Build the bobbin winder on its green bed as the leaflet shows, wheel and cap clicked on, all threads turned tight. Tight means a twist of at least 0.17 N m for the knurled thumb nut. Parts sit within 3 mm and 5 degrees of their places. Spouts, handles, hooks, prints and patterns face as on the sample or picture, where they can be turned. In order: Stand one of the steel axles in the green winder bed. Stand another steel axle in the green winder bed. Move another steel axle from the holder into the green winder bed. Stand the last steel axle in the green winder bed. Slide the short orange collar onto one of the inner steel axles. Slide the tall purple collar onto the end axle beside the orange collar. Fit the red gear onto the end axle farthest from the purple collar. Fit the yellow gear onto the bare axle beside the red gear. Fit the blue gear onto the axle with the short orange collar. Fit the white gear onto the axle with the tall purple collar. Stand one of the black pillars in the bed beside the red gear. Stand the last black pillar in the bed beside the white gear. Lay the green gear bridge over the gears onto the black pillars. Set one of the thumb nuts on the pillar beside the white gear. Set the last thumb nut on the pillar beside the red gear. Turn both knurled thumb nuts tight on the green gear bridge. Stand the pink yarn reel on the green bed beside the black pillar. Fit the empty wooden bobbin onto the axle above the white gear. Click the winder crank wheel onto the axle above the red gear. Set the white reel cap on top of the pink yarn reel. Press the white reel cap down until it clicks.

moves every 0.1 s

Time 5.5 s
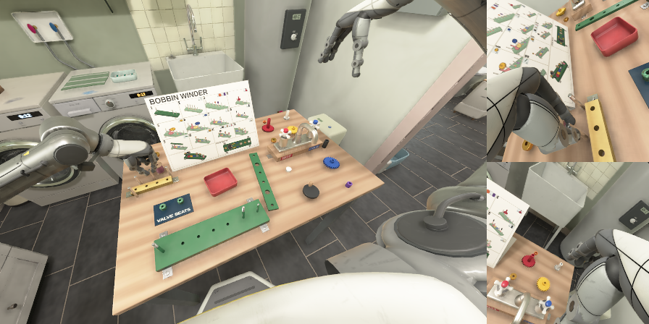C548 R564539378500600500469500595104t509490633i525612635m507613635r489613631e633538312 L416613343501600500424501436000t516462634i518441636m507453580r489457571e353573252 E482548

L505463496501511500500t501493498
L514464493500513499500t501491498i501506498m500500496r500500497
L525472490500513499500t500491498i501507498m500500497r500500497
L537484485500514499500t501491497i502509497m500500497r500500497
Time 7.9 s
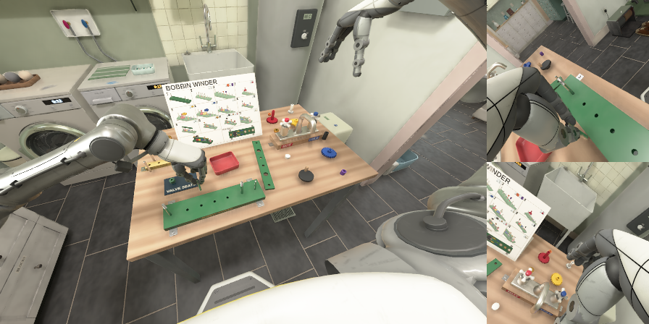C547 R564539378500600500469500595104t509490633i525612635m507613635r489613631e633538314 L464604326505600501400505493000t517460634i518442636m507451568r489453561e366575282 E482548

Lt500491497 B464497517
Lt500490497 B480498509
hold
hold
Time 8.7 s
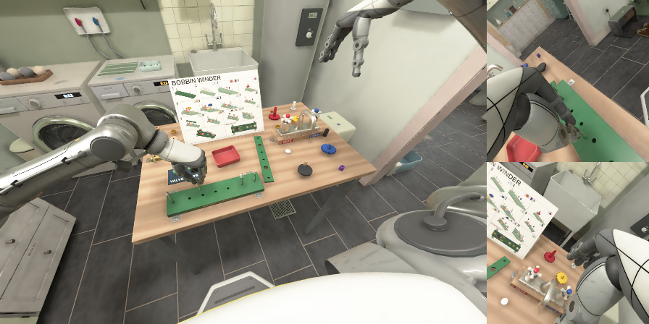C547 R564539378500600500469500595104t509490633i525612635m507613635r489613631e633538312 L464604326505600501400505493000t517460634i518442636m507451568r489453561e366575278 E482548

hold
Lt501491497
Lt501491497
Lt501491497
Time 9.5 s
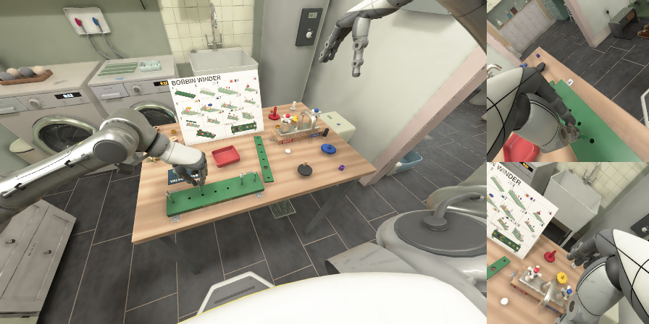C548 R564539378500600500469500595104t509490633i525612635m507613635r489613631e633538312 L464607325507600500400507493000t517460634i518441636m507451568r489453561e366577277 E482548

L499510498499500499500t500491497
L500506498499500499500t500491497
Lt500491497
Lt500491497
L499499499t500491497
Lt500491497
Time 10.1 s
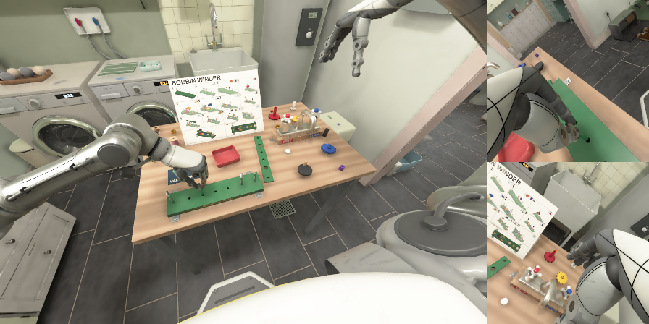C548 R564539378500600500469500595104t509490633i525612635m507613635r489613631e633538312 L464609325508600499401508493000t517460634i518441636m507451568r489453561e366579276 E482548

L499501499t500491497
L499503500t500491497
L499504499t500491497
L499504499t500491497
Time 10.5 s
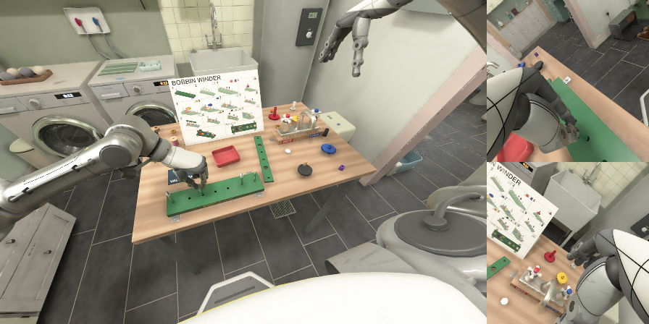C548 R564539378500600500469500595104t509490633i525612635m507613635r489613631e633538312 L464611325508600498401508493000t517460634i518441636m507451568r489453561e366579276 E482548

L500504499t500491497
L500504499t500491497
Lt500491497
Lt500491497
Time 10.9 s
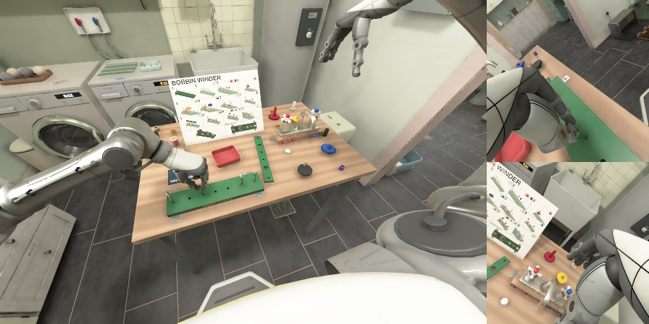C548 R564539378500600500469500595104t509490633i525612635m507613635r489613631e633538312 L464612325508600499401508493000t517460634i518441636m507451568r489453561e367581275 E482548

Lt500491497
Lt500491497
Lt500491497
L499502498501500499500t500491497
L499505498t500491497
L499507498t500491497
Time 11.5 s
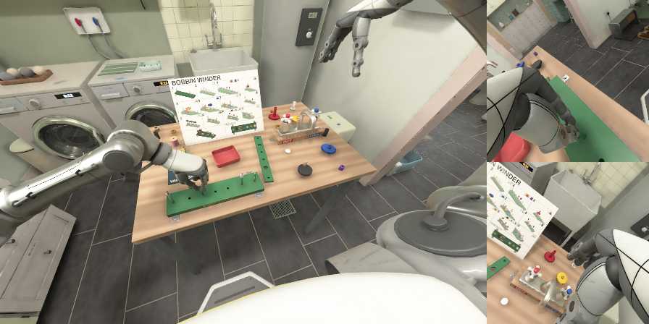C548 R564539378500600500469500595104t509490633i525612635m507613635r489613631e633538312 L464614325509600499401509493000t517460634i518441636m507451568r489453561e366582274 E482548

L499505499t500491497
L500503499t500491497
Lt500491497i502510496
Lt500491497
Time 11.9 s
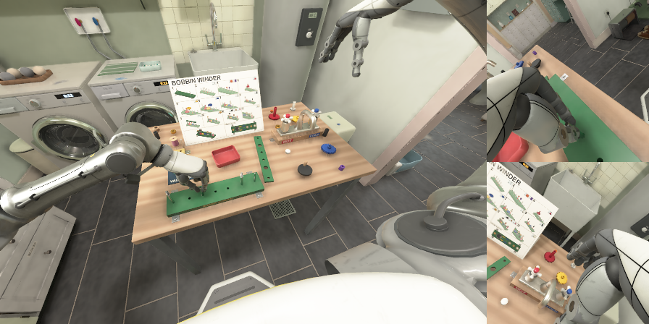C548 R564539378500600500469500595104t509490633i525612635m507613635r489613631e633538312 L464615325509600499401509493000t517461634i518442635m507451568r489453561e367583274 E482548

L499499499t500491497
Lt499490497i501509497
Ri498500500m499491500r500498500 Lt500490497
Ri496500500m498468493r499474500 Lt499491497
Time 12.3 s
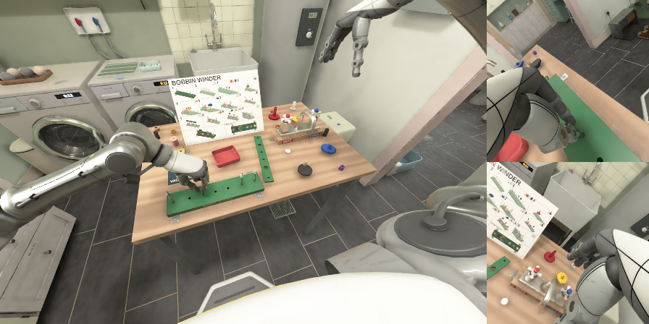C548 R564539378500600500469500595103t509490633i524612635m506607635r489611631e633538312 L464615325509600499401509493000t517460634i518441636m507452568r489453561e367582274 E482548

Ri493500500m499444471r499442481 Lt500491497
Ri493500499m501449453r500437454 Lt500491497
Rm502469455r501461446 Lt500491497
Rr502487463 Lt500491497
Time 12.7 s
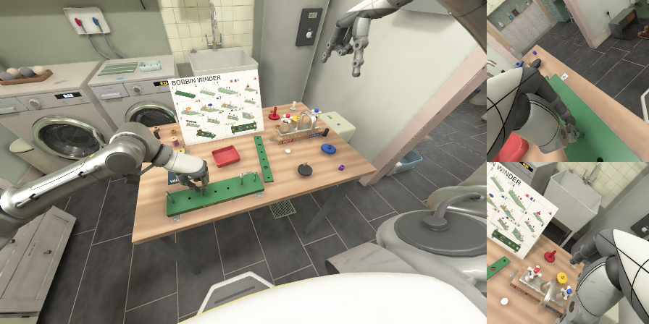C548 R564539378500600500469500595072t509490633i516608635m506548586r488544582e633538312 L464615325509600499401509493000t517460634i518442636m507452568r489453561e367582274 E482548

Rm500497490r501498486 Lt500491497
Rr501499493 Lt500491497
R498500499t501504501i500501500r500500496 Lt499494498i501507497
R491503499500498500500t501507501i500497500 Lt500498499i500502499
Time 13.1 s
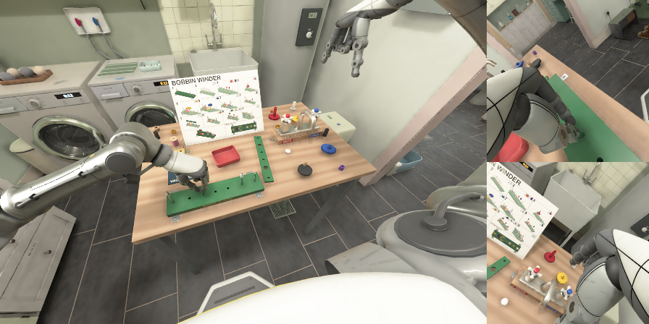C548 R563540378500600500469500595069t509492634i516608636m506547581r489543572e633538312 L464615325509600499401509493000t517461634i518442635m507452568r489453561e367582274 E482548

R481508499500495500500t501510501i500494500 Lt500501500i500499500
R468515501500492500500t502510500i500491500
R458519502500489500500t502510500i500491500 L499498499i500499500
R451523502500487500500t501509500i500490500 L499491499501498500500t500501500i500499500
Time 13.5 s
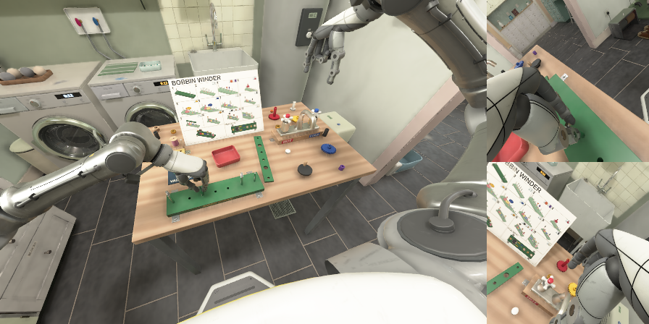C548 R549546379500600499457501590051t511505634i516597636m506547581r489543572e628543320 L464614325509600499401509493000t516462634i518440636m507452568r489453561e367582274 E482548

R449524502501487500500t502509500i500490500 L499482499501496500500t499503500i499496500
R449524501501487501500t502510500i500490500 L500469498500493500500t499504500
R449524501500487501500t502509500i500490500 L499458498500490501500t499502500i499495500m500501503r500501503
R449525502500486500500t502509500i500490500 L496450498500489501500m500503505r500502506
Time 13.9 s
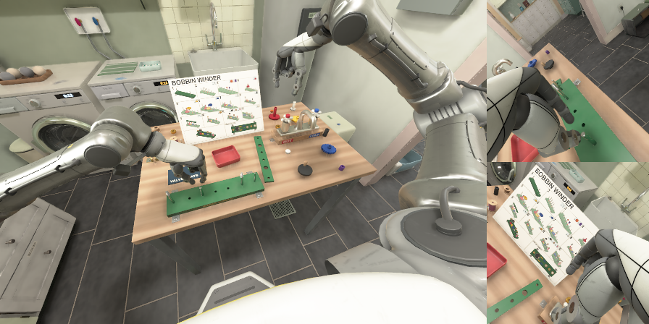C548 R528557380501600499440501580033t513516634i516584636m506547581r489543572e616552332 L464601325507600501402507481005t516466634i517436636m507452570r489454562e365576275 E482548

R448525502500486500500t501508500i500490500 L491449498500488501500t500499500m500501508r500503507
R448524502501487501500t501507500i500489500 L482453498499488501500m500500505r500502507
R449524502501487501500t501508500i500488499 L471459498499488501500m500500503
R449524502501487501500t502509500i500493499 L460470497500488501500m500500502r500500503
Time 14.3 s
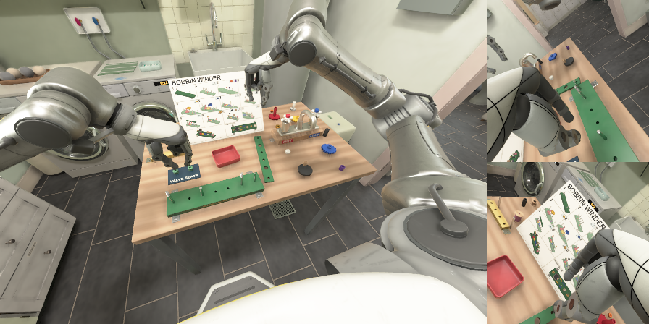C548 R507568381501600500426501567017t514526634i517571636m506547581r489543572e601560342 L455582324506600502407506465005t516465634i517434636m507453576r489457570e360562272 E482548

R449524502500487501500t502510500i500494500 L453481497500488501500m500500502
R449524502500487500500t500509498i501488497m500500498r500501498 L449491497499488501500m500500502
R450525503501487500500t500499500i500499500m500501500r500500499 L447496497499488501500m500500502
R450526503501487501500t500500501i500501500 L447499497499488501500m500500502
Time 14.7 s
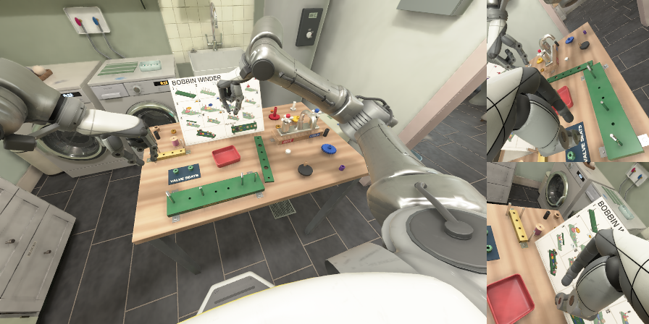C548 R486578382501600500414501552007t516533634i517564634m506547580r489543571e585567349 L434579323505600502414505449005t516465634i517434636m507454578r489457571e351556254 E482548

R451524503501487501500t500506499i501496499m501500500 L448499498499488502500m500499502
R451524503500487501500t502522493i503479492m500500496r500501497 L448499498499487502500
R450525504500487501500t500502500i499501501m500499500r500500501 L447500497499487502500
R450525504500487501500t499494502i499510503m500500501r500500501 L447500497500488502500
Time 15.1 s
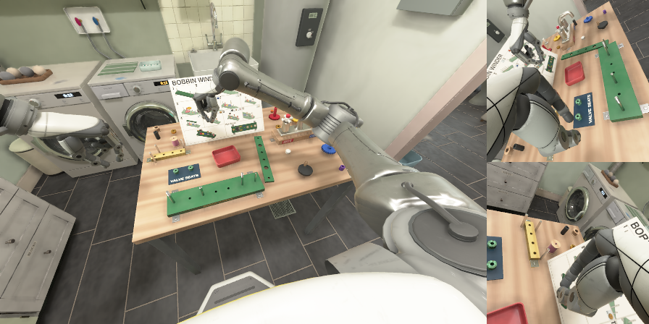C548 R464589383501600499406501534000t517541633i518559634m507547579r489543570e568572352 L412579322502600501425503434005t516465634i517434636m507453580r489457571e347551236 E482548

R451525504501487501500i498512503 L448499498500488502500
R452525504501487501500i499505501 L448499498499488501500
R452525504501488501500 L449499498499488501500
R455526504501491501500 L452499498499491502500
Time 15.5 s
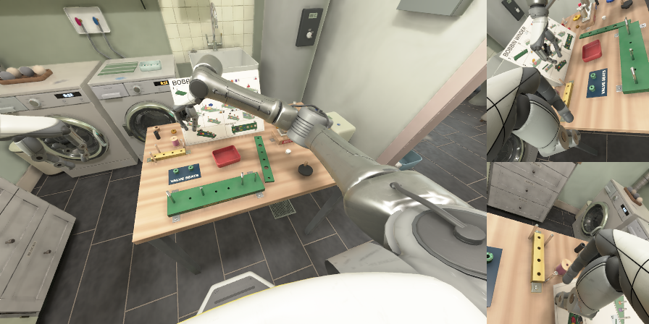C548 R443600385501600500401501516006t516535634i517567636m507547580r489543571e549574352 L390579322501600501437501422005t516465634i517434636m507453580r489457571e346545222 E482548

R460525503501495501500 L457499498500494502500
R472521503 L468499498
R484515502 L480499498e500498496
R495508501 L492498499e500499500
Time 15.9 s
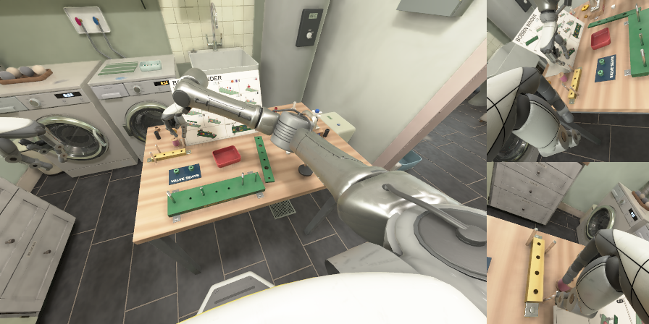C548 R432609385501600500401501513006t516534634i517567636m507547580r489543571e537577350 L377579321501600501440501420005t516465634i517434636m507453580r489457571e347543217 E482548

L499499499e500500503
R503499500500500501500
hold
hold
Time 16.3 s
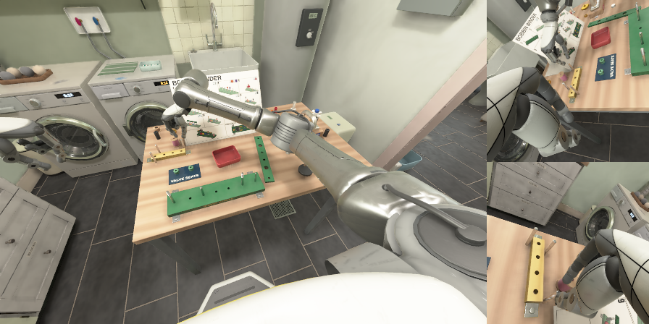C548 R432608385500600500401500513006t516534634i517567636m507547580r489543571e536577350 L377579321500600501440501420005t516465634i517434636m507453580r489457571e347542217 E482548

R501499500
hold
L503498499
hold
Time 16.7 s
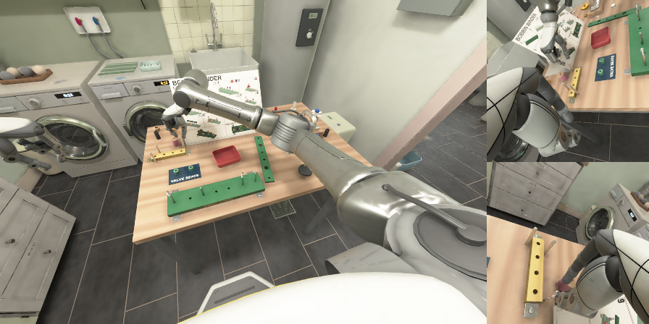C548 R432608386500600500401500514006t516534634i517567636m507547580r489543571e536577350 L377579321500600501440501420005t516465634i517434636m507453580r489457571e347542217 E482548

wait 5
L502499499
hold
R502503499
R502507500
R502513500
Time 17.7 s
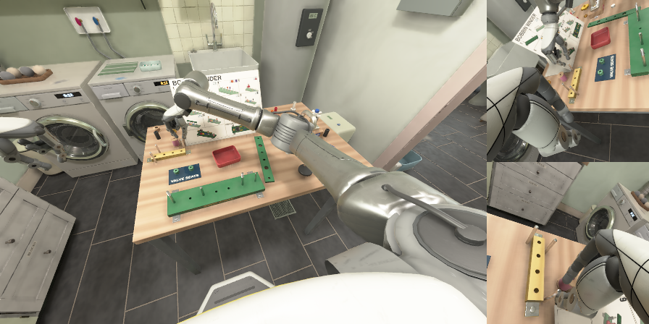C548 R433610386500600500401500514006t516534634i517567636m507547580r489543571e536578350 L377579321500600501440501420005t516465634i517434636m507453580r489457571e347541217 E482548

R502516499
R502515499
R502509499
R501504499
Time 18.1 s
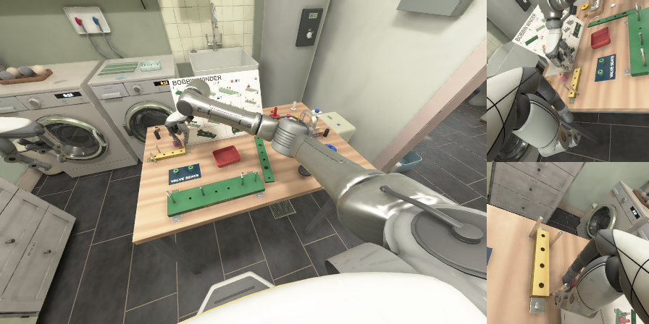C548 R433616386500600500401500514006t516534634i517567636m507547580r489543571e537581349 L377579321500600501440501420005t516465634i517434636m507453580r489457571e347541217 E482548

hold
hold
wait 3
R503498499
hold
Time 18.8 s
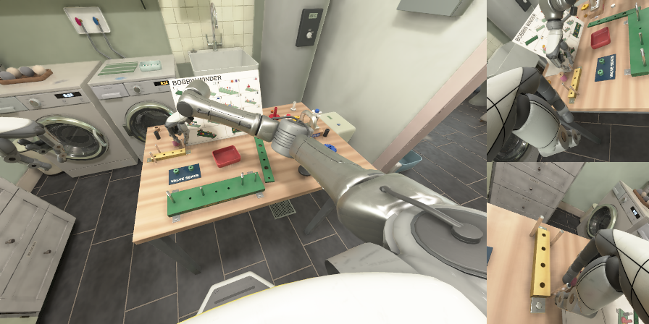C548 R433616386500600500401500514006t516534634i517567636m507547580r489543571e537582349 L377579321500600501440501420005t516465634i517434636m507453580r489457571e347541217 E482548

R502498499
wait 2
Rt500503500i500497500
R501499499500501500500t501505500i501495500
Rt501505500i501494500
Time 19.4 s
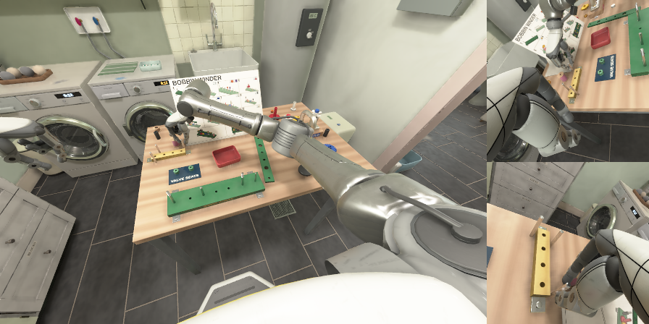C548 R433616386500600500401500514003t516537634i517565636m507547580r489543571e537581349 L377579321500600501440501420005t516465634i517434636m507453580r489457571e347541217 E482548

R501499499500500500500t501505500i501494500
Rt501504500i501494500
R502498499t500501499i500498499
R502491499500498500500t501505498i501494497m500500499r500500499
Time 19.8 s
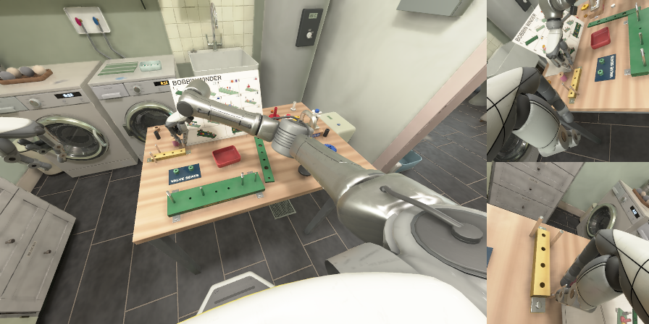C548 R433616386500600500401500514000t517539635i518560636m507547580r489543571e537581349 L377579321500600501440501420005t516465634i517434636m507453580r489457571e347541217 E482548

R502482499500495501500t501510496i501491496m500500496r500500497
R502469498500491501500t501511497i502490497
R503460494500488501500t501510497m500500497r500500497
R506461485500487501500t501509497m500500497r500500497
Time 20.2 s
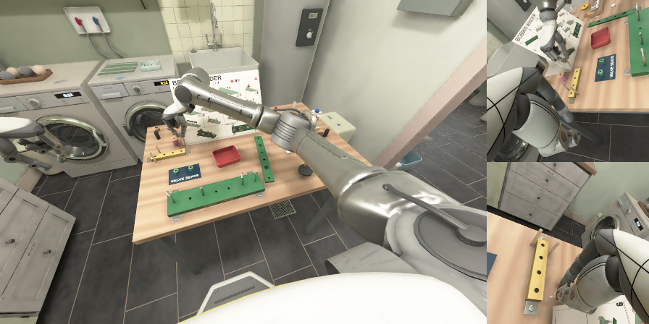C548 R434605385499600500400499502000t517541634i518560636m507547576r489543568e537575351 L377579321500600501440501420005t516465634i517434636m507453580r489457571e347541216 E482548

R509469475500488501500t501509497i501490496m500500497r500500497
R513482463500487501500t501509497m500500497r500500497
R517492453499485501500t501509497m500500497r500501497
R519498447499484500500
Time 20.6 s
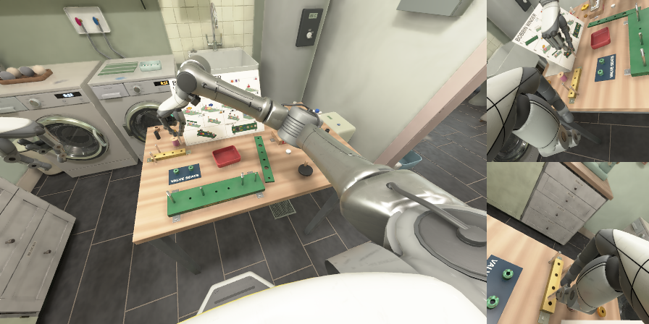C548 R438596371497600501401497483000t517540634i517560635m507547573r489544564e543574352 L377579321500600501440501420005t516465634i517434636m507453580r489457571e347541217 E482548

R519500446499484500500t501509497m500500497r500501497
R518500446499484501500
R518500446498484501500t501509497m500500497r500501498
R519500445498483500500
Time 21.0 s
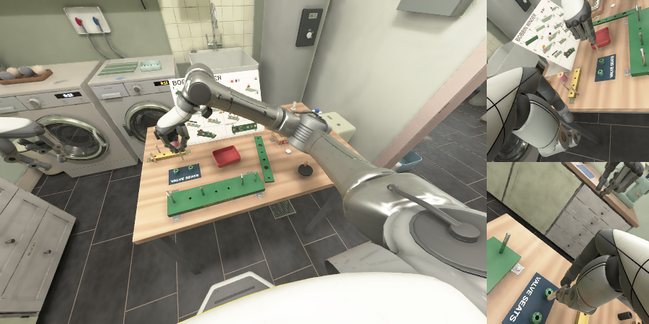C548 R445596349496600500408496461000t517540634i517559635m507548570r489545561e550579351 L377579321500600501440501420005t516465634i517434636m507453580r489457571e347542217 E482548

R519501446498484500500
R518503449498485500500t501509497m500501499r500501499
R516507453498485501500
R513518463499488501500
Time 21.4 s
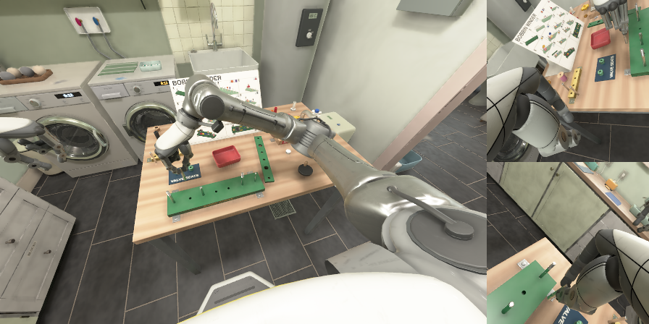C547 R453598328495600498419495442000t517540634i517559635m507548568r489546560e553583350 L377579321500600501440501420005t516465634i517434636m507453580r489457571e347542217 E482548

R509527474499491500500
R505527486
R503521494 L501499500
R502511499
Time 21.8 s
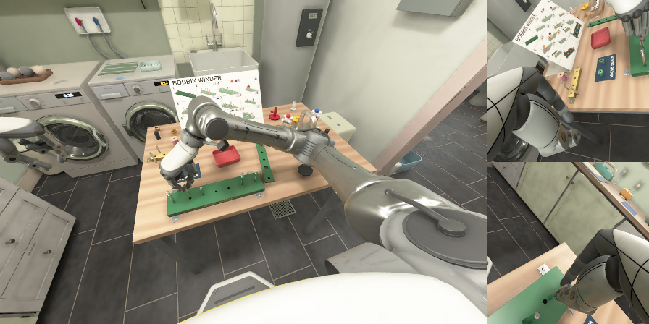C547 R455608322495600497424495436000t517540634i518559635m507549568r489546560e555590347 L377579321500600501440501420005t516465634i517434636m507453580r489457571e347542217 E482548

R501504499
R501500499
hold
hold
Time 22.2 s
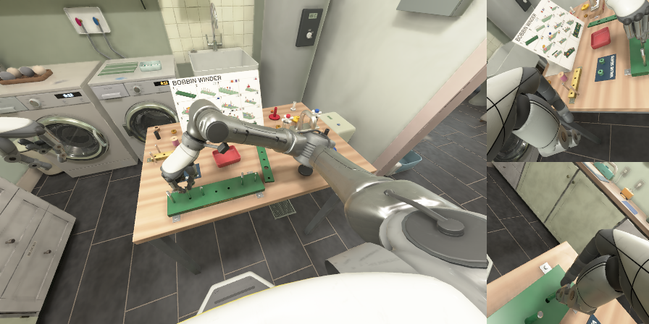C547 R455609321496600497424495436000t517540634i518559635m507549568r489546560e556591347 L377579321500600501440501420005t516465634i517434636m507453580r489457571e347542217 E482548

R500501499
R500504499501500500500t501509497
R500505499t501509497
R501504500t501509497
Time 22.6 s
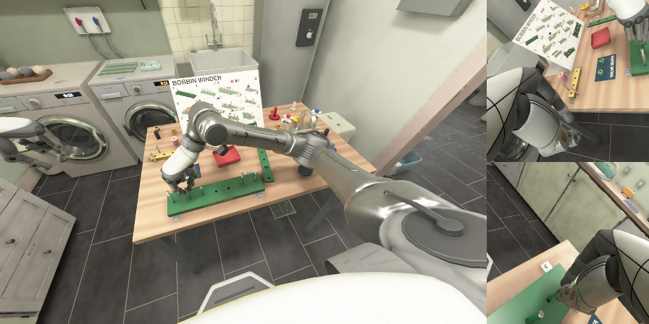C547 R454611321496600498424495436000t517540634i518559635m507549568r489546560e555592347 L377579321500600501440501420005t516465634i517434636m507453580r489457571e347542217 E482548

R501503500t500509497
R501503499t500509497
R501502499t500509497i501491497
Rt500510497
